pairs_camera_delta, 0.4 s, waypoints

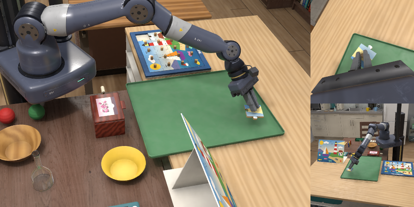R 351 11 1409, 46 86 23, -63 50 -59, 10. Base. Camera 1011, 3 -75 -66

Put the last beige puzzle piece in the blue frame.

position x=-77 y=-35 z=+28 rotation rx=-1.3 ry=+24.1 rz=+21.3 grip=-10
